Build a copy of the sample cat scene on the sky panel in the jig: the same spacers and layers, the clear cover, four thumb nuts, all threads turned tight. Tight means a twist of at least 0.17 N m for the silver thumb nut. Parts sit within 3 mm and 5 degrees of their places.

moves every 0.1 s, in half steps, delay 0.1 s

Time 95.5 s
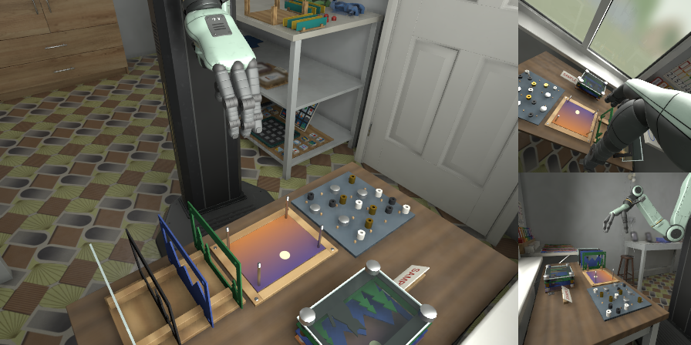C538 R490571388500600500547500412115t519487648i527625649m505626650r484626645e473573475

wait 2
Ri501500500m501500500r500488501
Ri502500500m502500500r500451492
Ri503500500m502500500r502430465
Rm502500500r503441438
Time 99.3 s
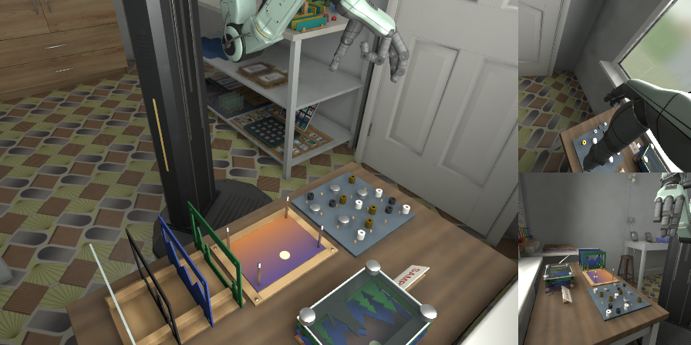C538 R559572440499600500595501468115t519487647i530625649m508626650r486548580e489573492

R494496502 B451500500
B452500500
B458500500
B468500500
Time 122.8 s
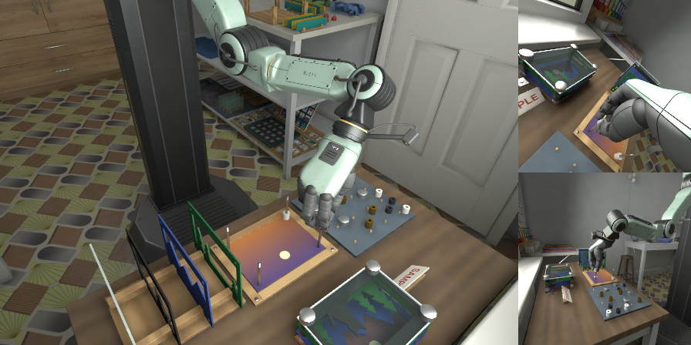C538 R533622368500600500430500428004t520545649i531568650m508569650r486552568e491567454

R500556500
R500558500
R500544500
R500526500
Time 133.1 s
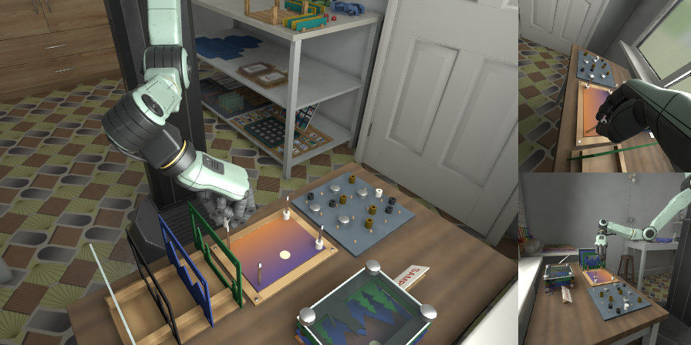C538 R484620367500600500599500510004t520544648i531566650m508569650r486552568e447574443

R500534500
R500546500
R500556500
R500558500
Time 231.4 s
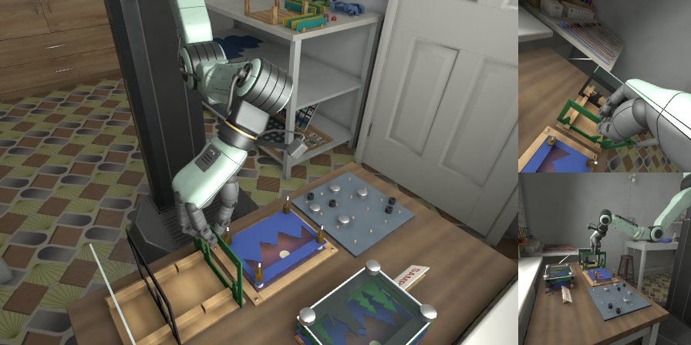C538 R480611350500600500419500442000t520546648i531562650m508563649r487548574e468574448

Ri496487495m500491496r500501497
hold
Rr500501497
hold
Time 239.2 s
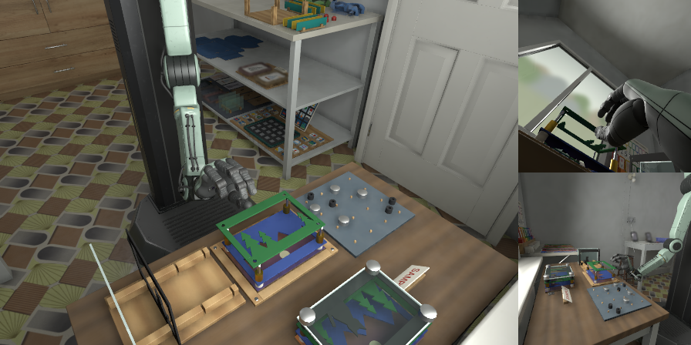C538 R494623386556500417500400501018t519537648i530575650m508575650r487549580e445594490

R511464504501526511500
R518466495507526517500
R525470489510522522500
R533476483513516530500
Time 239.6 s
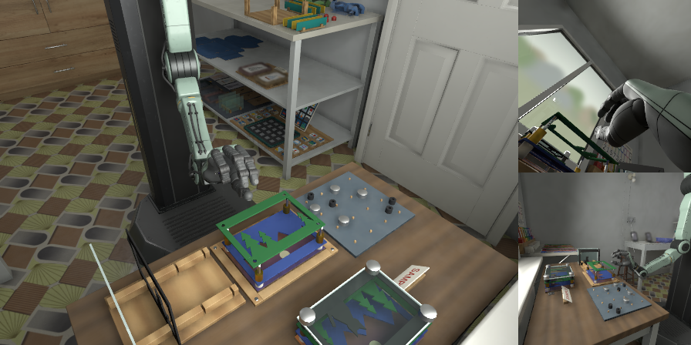C538 R495616386539505408508400498019t519537648i530575650m508575650r487549580e442595504

R539478477518512535500
R541482478521508538500
R540488480521504538500
R538490481521502538500
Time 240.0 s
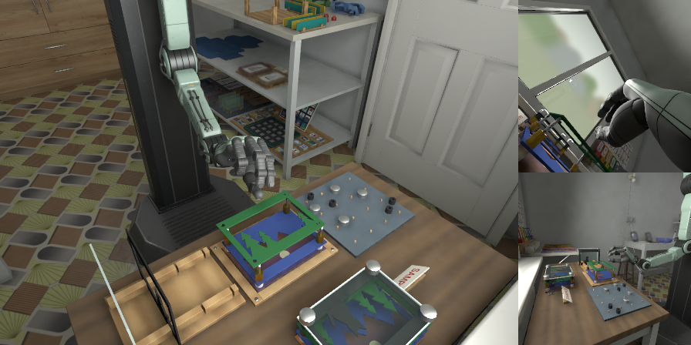C538 R503612382526525407533407484019t519537648i530575650m508575650r487549580e439594511

R533492482522498541500
R528494484522496541500
R523496489523496539500
R521498492524494537500
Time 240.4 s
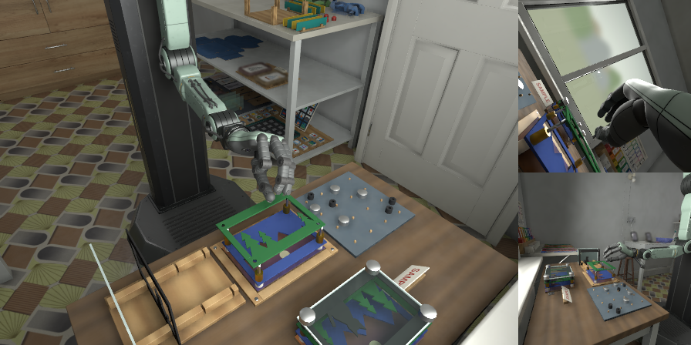C538 R509612378515547413559425470019t519537648i530575650m508575650r487549580e439594510

R520500498522490537500
R516502501524488535500
R511504504527486534500
R511504506527484534500
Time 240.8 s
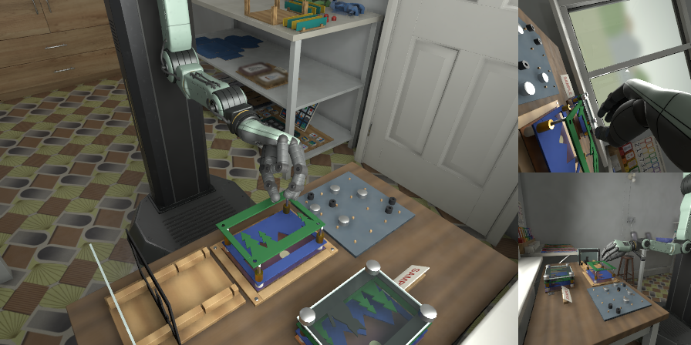C538 R513613378504564423579451463019t519537648i530575650m508575650r487549580e442595505

R510504509529480535500
R508506513531476533500
R510506516532472531500
R511506516534468530500
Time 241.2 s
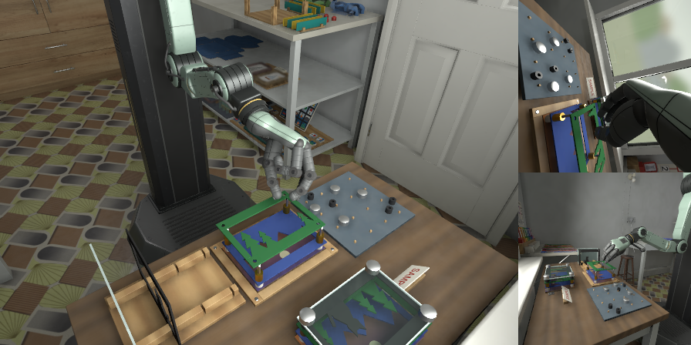C538 R515614380495578438593481469019t519537648i530575650m508575650r487549580e448594494

R512506514535464528500
R511506512536460524500
R510506509536458520500
R511504506535456514500
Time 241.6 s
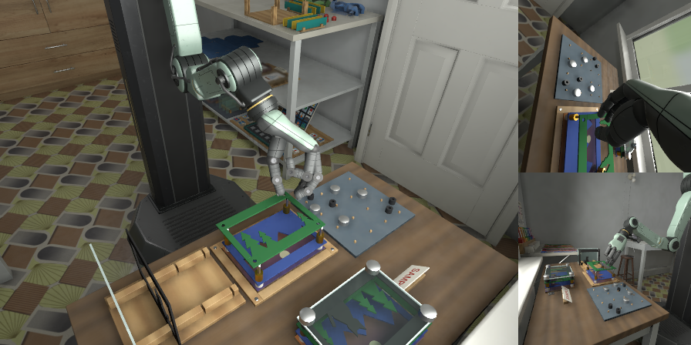C538 R517616385491590457600507495019t519537648i530575650m508575650r487549580e455591478

R508504501537454510500
R505504497536454506500
R504502495534456499500
R501502492531462495500
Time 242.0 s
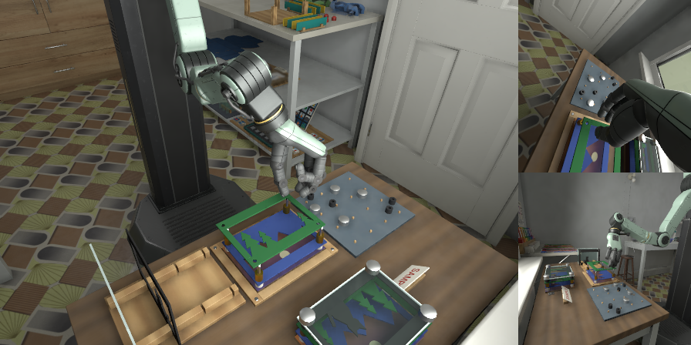C538 R519617387495598479594512533019t519537648i530575650m508575650r487549580e462582459

R500502494527470494500
R499502496521480494500
R499500497514486496500
R498500499508492496500
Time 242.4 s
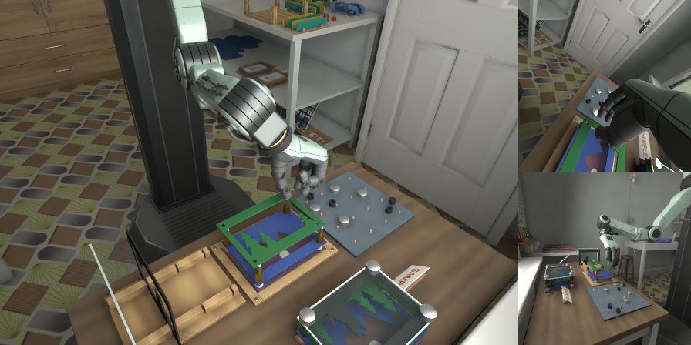C538 R520618386502600498583499556019t519537648i530575650m508575650r487549580e465573445

R500500500
R500502500502500501500
hold
R500500500
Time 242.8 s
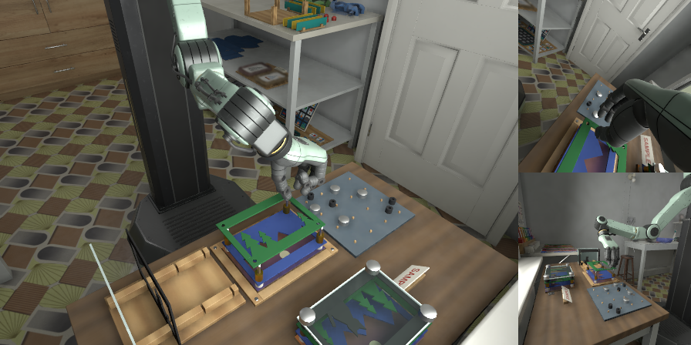C538 R519618386503600502581496559019t519537648i530575650m508575650r487549580e466571442

hold
hold
R498506499
R496514501
R496518501
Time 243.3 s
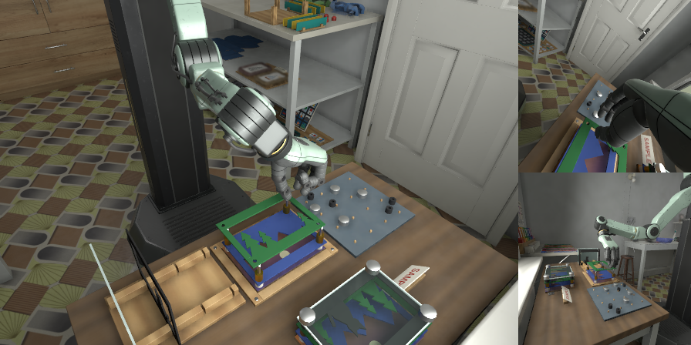C538 R519619386503600502581496559019t519537648i530575650m508575650r487549580e466571442

R497520501
R498518499
R500514500
R500506500
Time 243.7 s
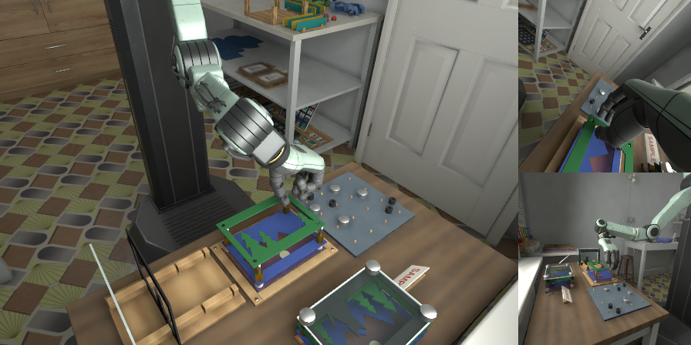C538 R519623386503600503581496559019t519537648i530575650m508575650r487549580e465572443

R500502500
Rt500501500i500498500m500499500
Rt500504500i500494500m500495500
hold
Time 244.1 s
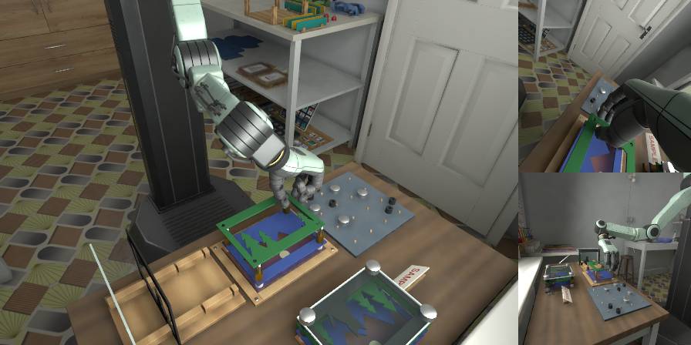C538 R519624386503600503581496559018t519537648i530574650m508575650r487549580e465572443

Rt500504500i500494500m500495500
Rt500504500i500494499m500495500
Rt500499500i500499499m500495500
Rt500501499i500498499m500500499
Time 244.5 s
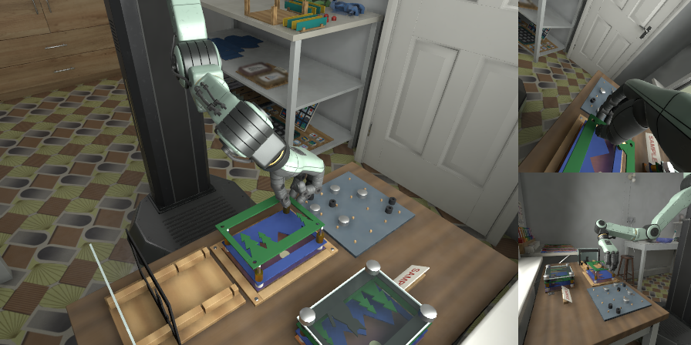C538 R519624386503600502581496559009t519540649i531568650m508569650r487549580e465572443

Rt501511497i499495498m500497498r500500498
Rt502520494i498491497m500494496r500500496
Rt502524492i498488496m499491496
Rm499490495r500500496
Rr500500497
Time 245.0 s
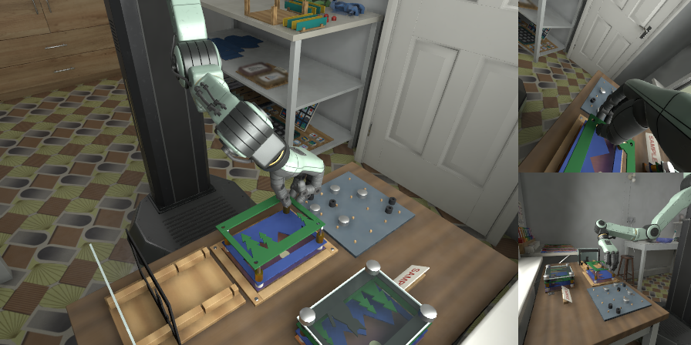C538 R519624386503600502581496559006t519542648i531568650m508569649r487549576e465572443

Rr500500497
Rt503522492r500501497
hold
Rr500501497
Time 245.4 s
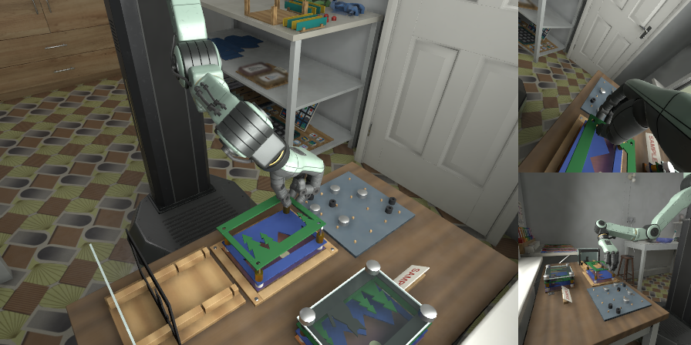C538 R519624386503600503581496559006t519542648i531567650m508568649r487549572e465572443

R500498500
R500492500r500501497
R500486500
R500484500
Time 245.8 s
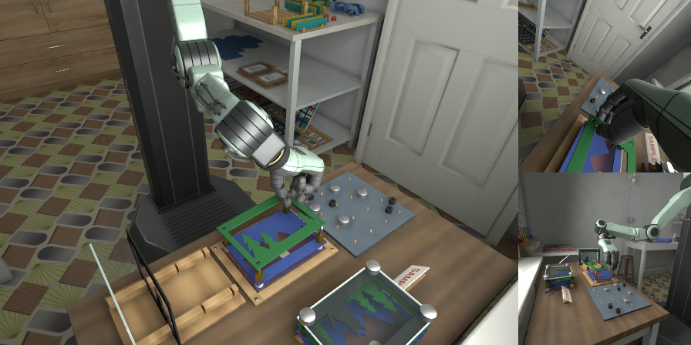C538 R519623386503600502581496559006t519542648i531567650m508568649r487550569e465572443

R500486500
R500492500
hold
hold
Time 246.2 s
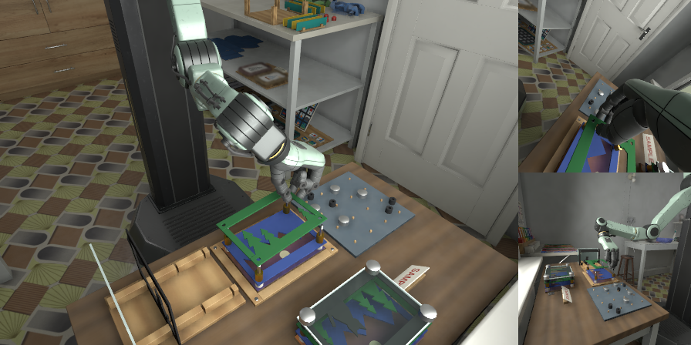C538 R519620386503600502581496559006t519542648i531567650m508568649r487551568e465571443

R503500499500504500500
R506498496500510500500
R511500493500518500500
R516500489498528499500
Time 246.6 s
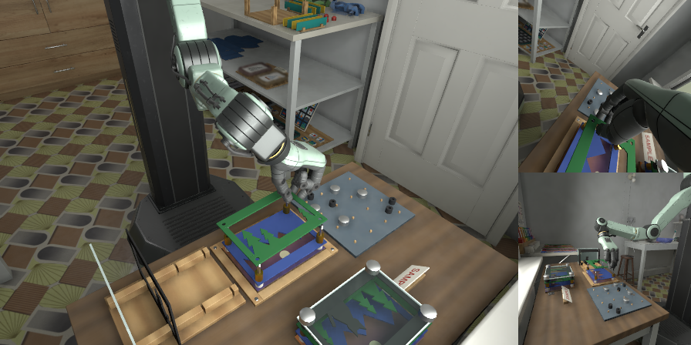C538 R519620386503600502583496556006t519542648i531567650m508568649r487551568e465572443

R523498482498538499500
R527498475500548500500
R527500469500556500500
R525498462498562499500
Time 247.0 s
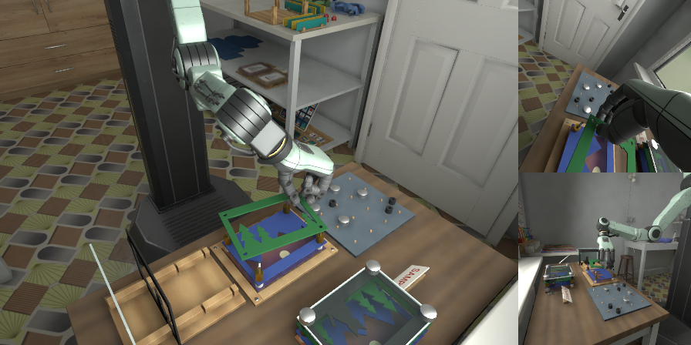C538 R524620382503600502595496530006t519542648i531567650m508568649r487551568e464574446

R520498458498564499500t504522492r500501499
R516498457498564499500
R511498455496564499500
R504500455496566499500
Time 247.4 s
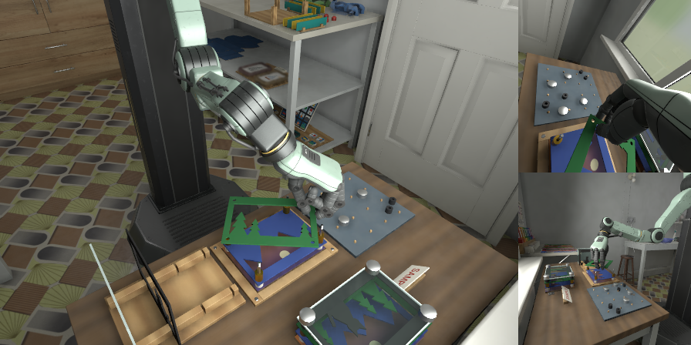C538 R529620373503600500598497483006t520542648i531567650m508568649r487552567e464578451

R496500454498566499500
R492500455497564501500
R485498455497564501500
R480498458497564501500
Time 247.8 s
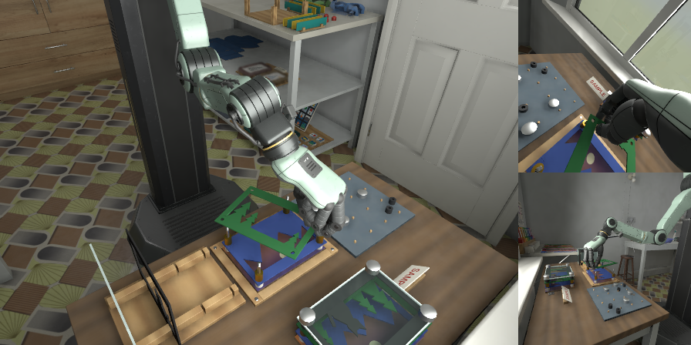C538 R528620362503600498578497438006t520542648i531567650m508568649r487552567e465580455

R475500460497564501500
R468500464497566501500
R464500467497566501500
R461498472497564501500
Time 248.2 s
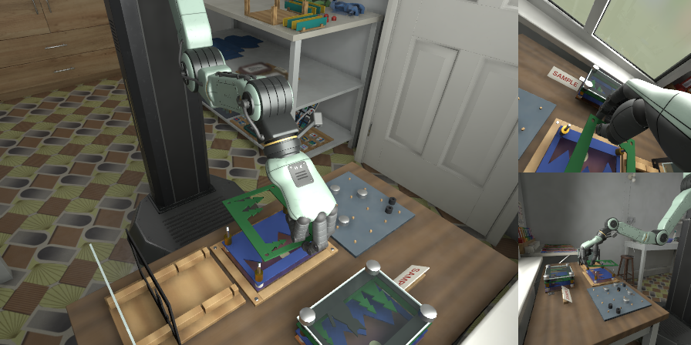C538 R522620354502600497539496408006t520542648i531567650m508568649r487552567e467580456

R457498477499564502500
R455500483499566502500
R453500491499566502500
R449500496501564504500
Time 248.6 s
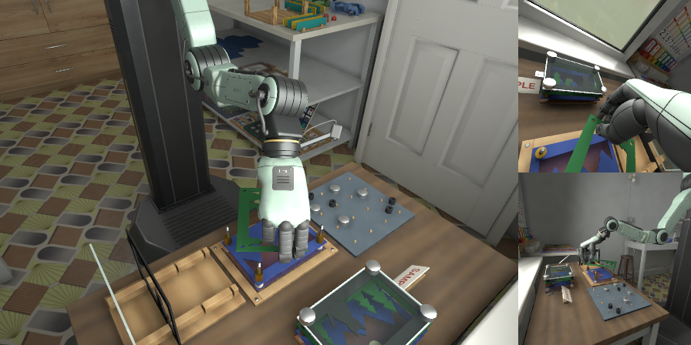C538 R513620348501600496490496401006t520542648i531567650m508568649r487552567e470578455

R449498500501564504500
R451500507501564503500
R456500513499560502500
R461500515501552503500t504522492i497488495m499491496
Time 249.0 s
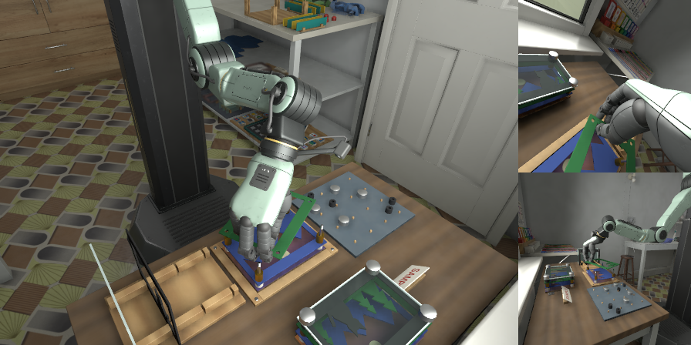C538 R502620348498600496444496417006t520542648i531567650m508568649r487552567e473575452

R470498515501542503500
R477498513501534503500
R484500510502522501500
R490500505502514501500
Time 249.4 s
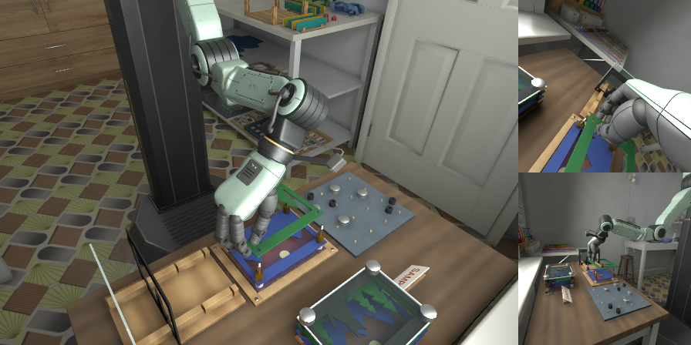C538 R495620351497600497420496440006t520542648i531567650m507568649r487552567e475572449

hold
hold
hold
hold
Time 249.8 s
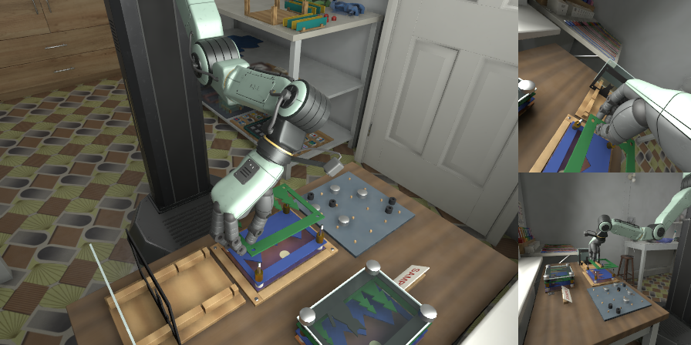C538 R493620352496600498416496445006t520542648i531567650m507568649r487552567e475571448

hold
R503502499
R504504493501500498500
R508508488501498496500
R509508486503498497500
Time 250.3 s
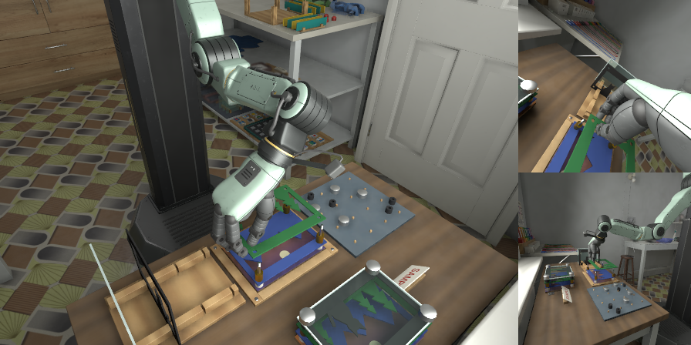C538 R494620351497600498417497445006t520542648i531567650m507568649r487552567e476571447

R508506488
R508504490501500496500
hold
hold
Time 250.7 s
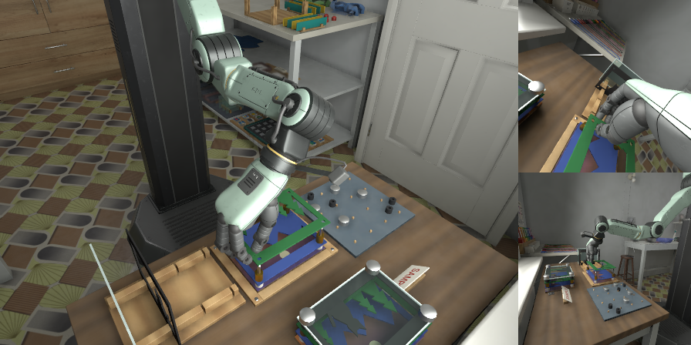C538 R496622349500600500417499444006t520542648i531567650m507568649r487552567e477568444

hold
hold
hold
R498502499498498499500
R499506497
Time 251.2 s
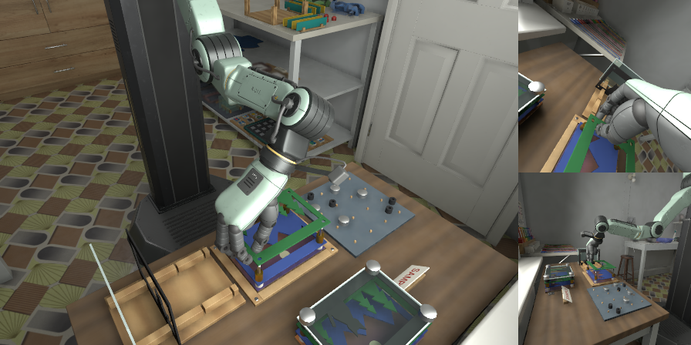C538 R496622349500600499417499444006t520542648i531567650m507568649r487552567e477568444

R500508500
R500510500
R500510500
R500508500
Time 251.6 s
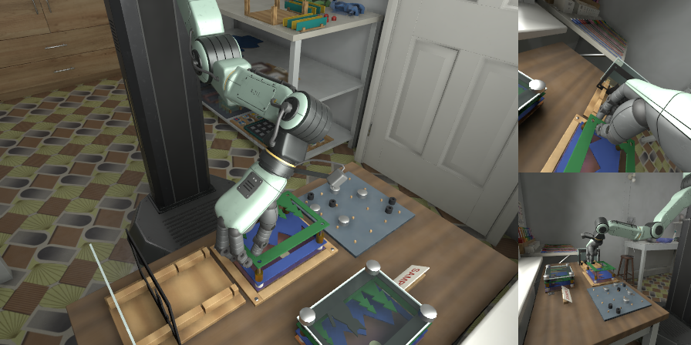C538 R496624348500600499417499444006t520542648i531567650m507568649r487552567e476569445

R500504500
hold
Rt503523492
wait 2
R500506500
R500514500
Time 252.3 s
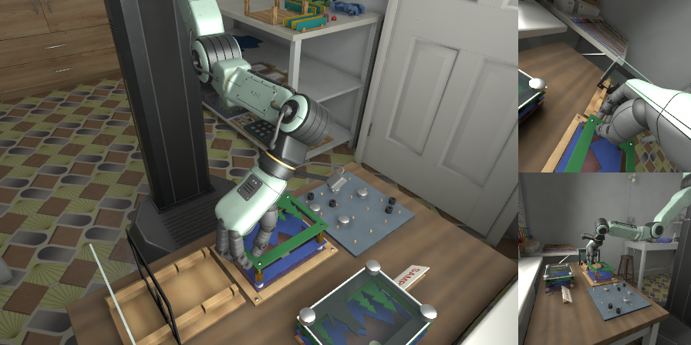C538 R496625348500600499417499444006t520542648i531567650m507568649r487552567e476569445

R500522500
R500526500
R500520500
R500510500
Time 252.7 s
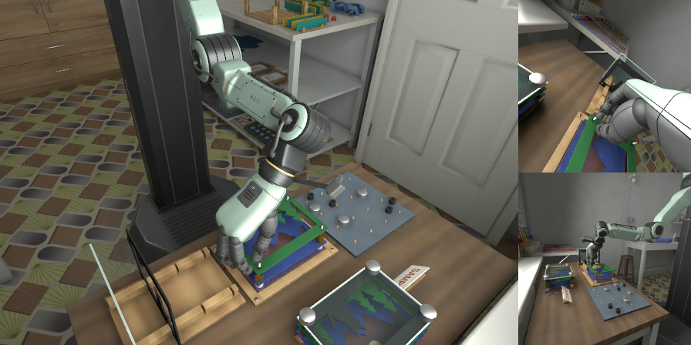C538 R496629348500600499417499444006t520542648i531567650m507568649r487552567e476569445

R500504500
hold
hold
Rt502517494i498491497m500494497
Rt501506498i499497499m500498499
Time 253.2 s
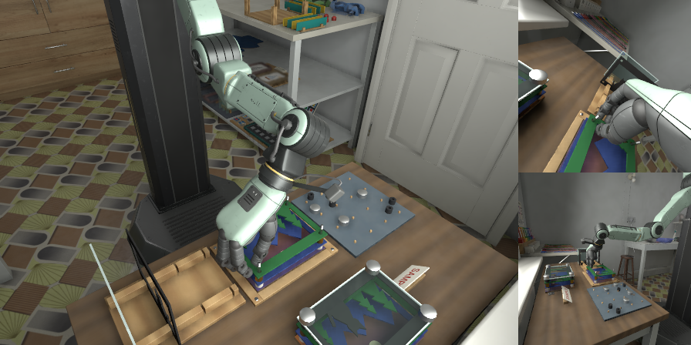C538 R496631348500600499417499444006t519542648i531567650m508568649r487552567e476569444

R500500500499500502500t500499500i500501500m500501500
hold
Ri500501500m500501500
Rt500499500i500501500m500501500
Rt500497500i500503500m500503500
Rt500495500i500507500m500505500r500499504
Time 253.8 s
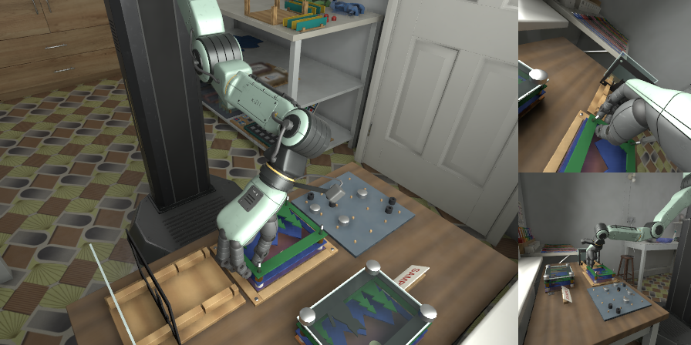C538 R496631348499600498417498444011t519540649i531570650m508571650r487552567e477568444

Ri500506500r500497507
Rt500499500r500497509
Rr500498508
hold
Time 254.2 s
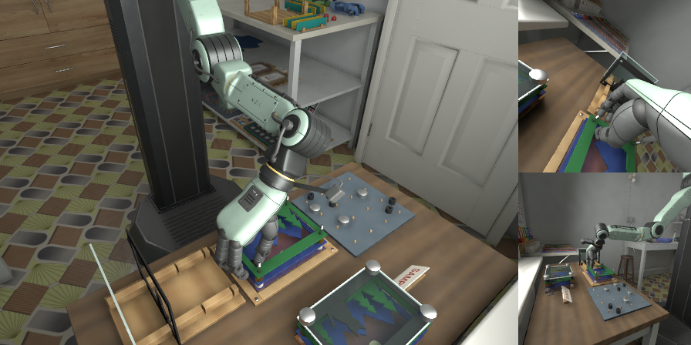C538 R496631348499600498417498444020t519536649i531576650m508575650r487548575e477568444

R500498500r500500503
R500486500
R502470501
R513450504500494500500
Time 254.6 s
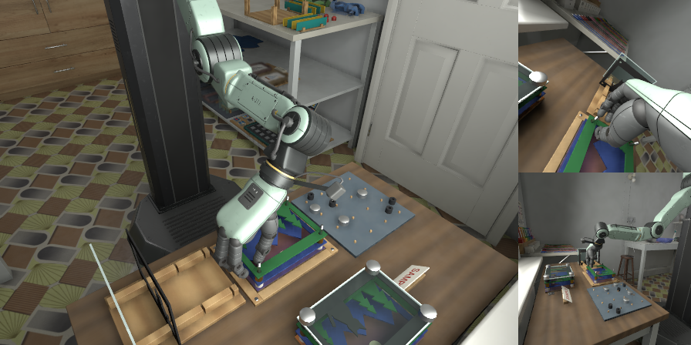C538 R496629348499600498417498444020t519536649i531576650m508575650r487548579e477569445

R530438510500486500500
R560446522500476500500
R584466532502468501500
R594484539502466501500
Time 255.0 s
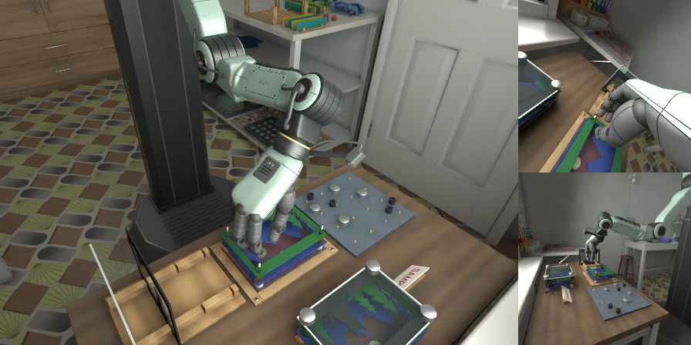C538 R506617352500600498426498433020t519536649i531576650m508575650r487548579e478570447

R595494544500468500500
R594502546501468498500
R594508548501468498500
R593512550501470498500
